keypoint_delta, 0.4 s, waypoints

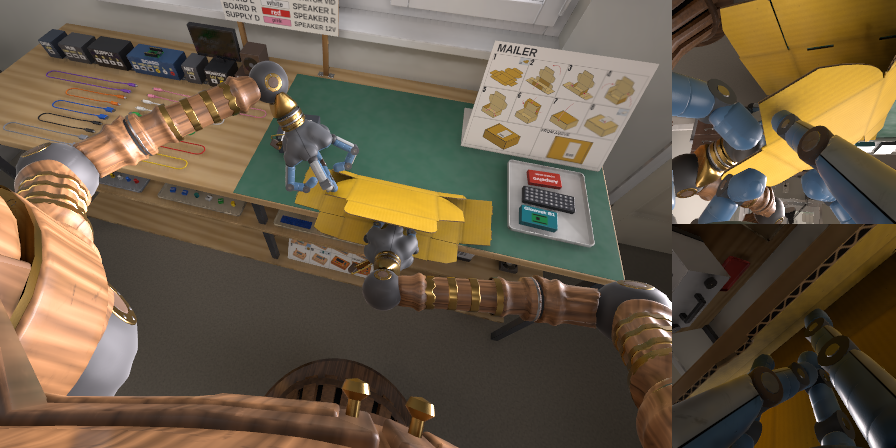R 162 766 466, 24 48 85, 13 -88 46, 0, tips 0 27 161, 33 7 190, -1 35 190, -35 7 191. L -9 661 513, 47 82 -33, -14 44 89, 13, tips 0 -2 178, 34 0 132, 0 -34 132, -34 0 132. Base. Camera 1542, 0 86 52, 100 0 0

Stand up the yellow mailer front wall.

R506480518492540468495545475t500501499i509491499m500497500r498483500 L512455564509495495509488488t500504502i500500500m500500501r500500500 B500500500
